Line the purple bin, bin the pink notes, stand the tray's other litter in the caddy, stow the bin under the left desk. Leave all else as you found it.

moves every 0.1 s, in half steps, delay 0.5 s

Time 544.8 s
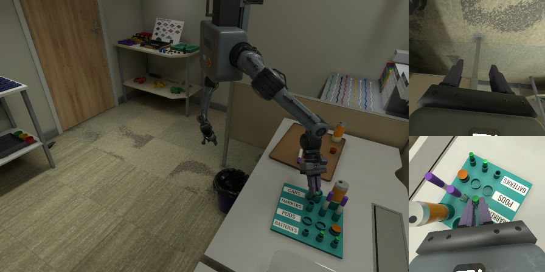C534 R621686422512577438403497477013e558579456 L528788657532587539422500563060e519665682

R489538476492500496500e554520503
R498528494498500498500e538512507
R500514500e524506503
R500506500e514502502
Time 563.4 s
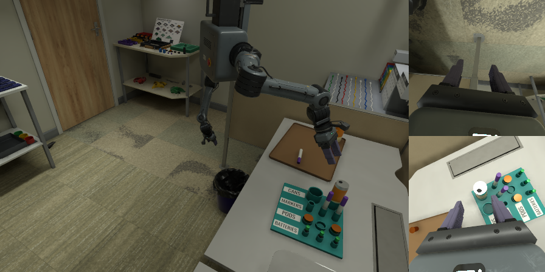C534 R647657453545581462434501425064e550579456 L528787657532587539422500563060e519665682

R560500591498496496500
R560500591498496496500
R560500591498494498500
R558500591498494498500
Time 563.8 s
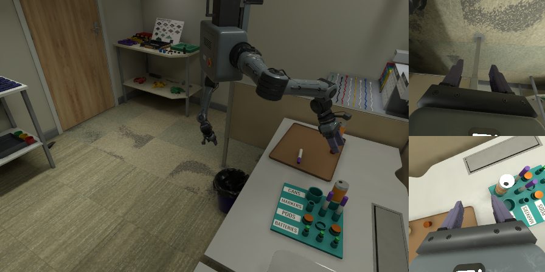C534 R660656473548579462437501423064e572582458 L528787657532587539422500563060e519665682

R558498589498496498500e593510560
R560498591498496498500e592496568
R560498591498496496500e586484574
R558500589498496496500e578480576
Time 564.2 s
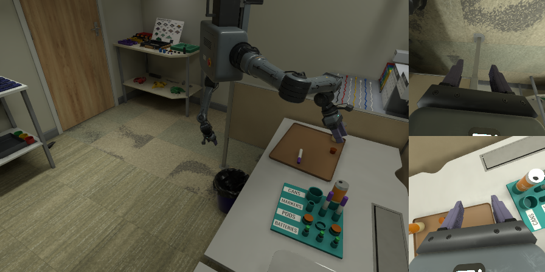C534 R674656493551578463439501420064e595586466 L529787657532587539422500563060e519665682

R558500591498494498500e570470584
R558500591498494498500e566458590
R558498591498496496500e558458597
R558498591498496496500e550470599
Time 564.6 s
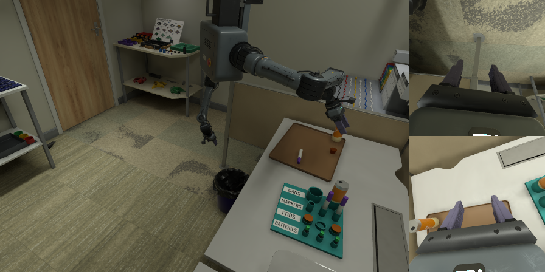C534 R687656513553576463442501418064e615586480 L529787657532587539422500563060e519665681

R558502591498494498500e542488597
R558504591498494498500e536502597
R558506591498496496500
R558512589498496496500
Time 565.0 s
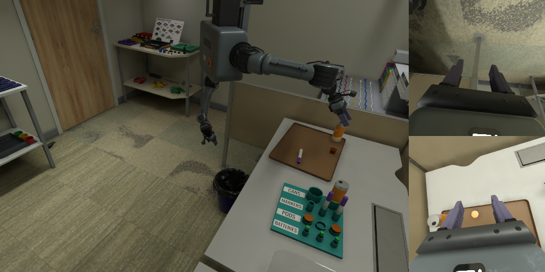C534 R700656532556574464445501416064e630578500 L529787657532587539422500563060e519665681

R554530585498494498500
R548542577500494496500
R531544549
R515540522500498498500
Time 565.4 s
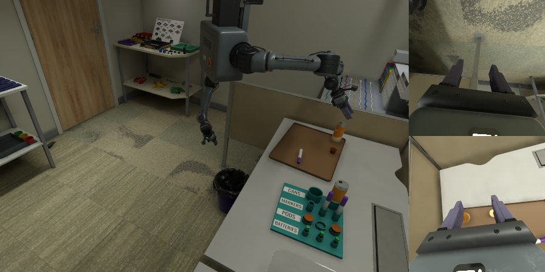C534 R713656552559572464448500414064e638578522 L529787657532587539422500563060e519665682

R504528504
R502514500
R500506498
hold
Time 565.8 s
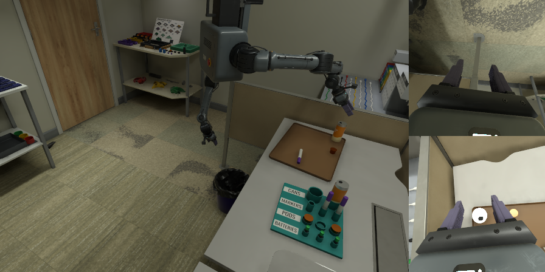C534 R725663570562571466451500413064e641585541 L529787657532587539422500563060e519665682

hold
hold
hold
R484518490500500502500
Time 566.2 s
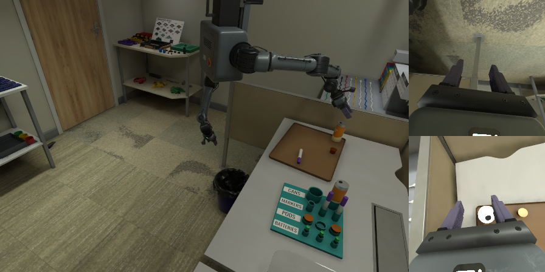C534 R726668571562570466452501412064e640587543 L528787656532587539422500563060e519665682

R470540481
R476556483
R492560492
R500560502
R500556504
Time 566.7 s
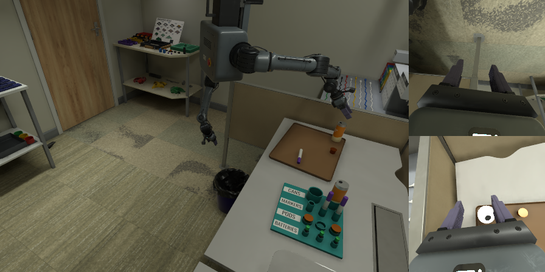C534 R725668571563570466452501412064e640588541 L529787657532587539422500563060e519665682

R498542500
R498524498
hold
R502502500
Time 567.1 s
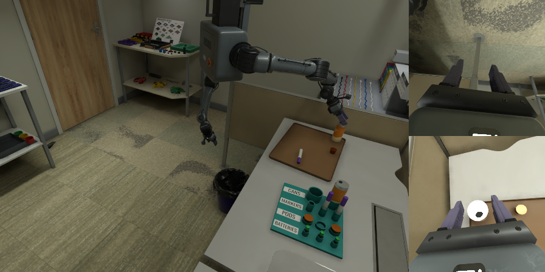C534 R721680568562571466452500412064e640594541 L528787656532587539422500563060e519665682

R502500500498500500497
R500500500
R500500500500500500500
R500500500
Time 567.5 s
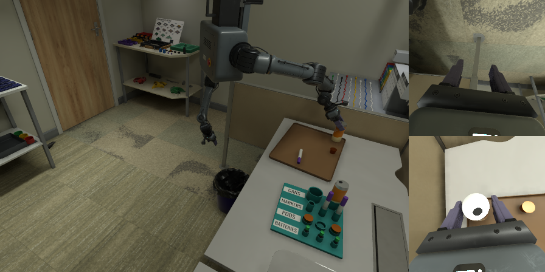C534 R721688568562571466452500412064e639598542 L528787657532587539422500563060e519665682

hold
R500498500500500500497
hold
R500500500500500500497
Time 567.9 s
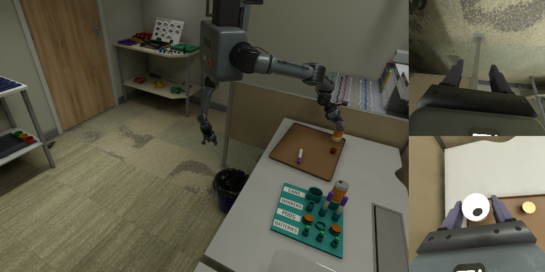C534 R721688568562571465452499412064e639598543 L529787657532587539422500563060e519665682

hold
R500500500500500500497
hold
R500500500500500500497
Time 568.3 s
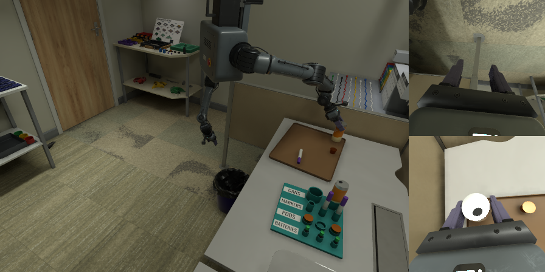C534 R721688568562571466452500412058e639598543 L529787657532587539422500563060e519665682

hold
R500500500500500500497
hold
hold
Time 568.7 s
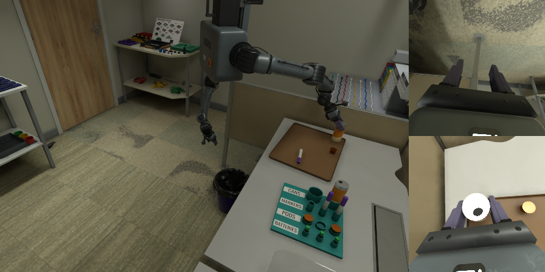C534 R721688568562571466452500412053e639598543 L529787657532587539422500563060e519665682

R494458490
R485418478
R477412459
R465430441
R452452427
R446470419
R444482413
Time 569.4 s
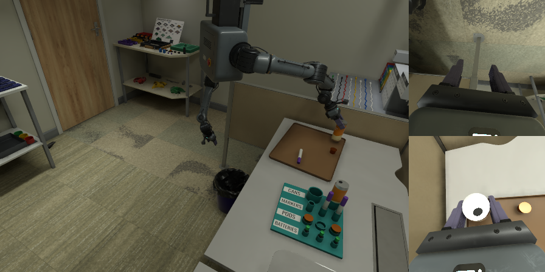C534 R720680566562571466452500412053e640592537 L528787657532587539422500563060e519665682

R444488411e466480407
R444496411
R444498413
R442500411
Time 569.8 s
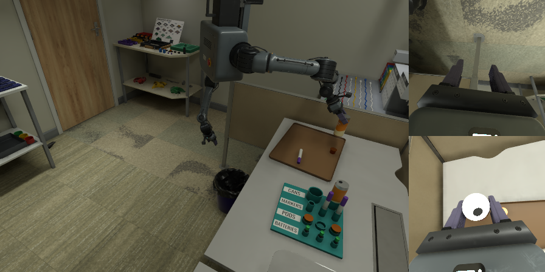C534 R710668551562571466452500412053e637584517 L529788657532587539422500563060e519665682

R442500411
R444500413
R444500413
R444500413
